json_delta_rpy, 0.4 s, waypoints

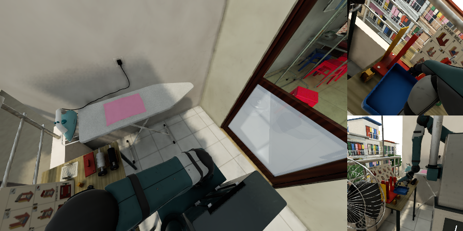R 21 420 92, -6 0 -100, 2 100 0, 96, tips 15 -17 120, 21 114 120, 4 114 121. Base. Head -30 53. Camera 4 137 905, 52 -30 -80, -49 -87 0

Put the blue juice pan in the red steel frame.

{"arm": {"position": {"x": 4.3, "y": 21.6, "z": -19.4}, "rotation": {"roll": -0.3, "pitch": -0.2, "yaw": -0.6}, "thumb": {"thumb_x": 0.4, "thumb_y": 12.7, "thumb_z": 3.7}, "index": {"index_x": -0.2, "index_y": -8.5, "index_z": 3.1}, "middle": {"middle_x": -0.1, "middle_y": -3.5, "middle_z": 0.9}}, "base": {"forward": 0.1, "left": 0.0, "turn_left": 0.0}}
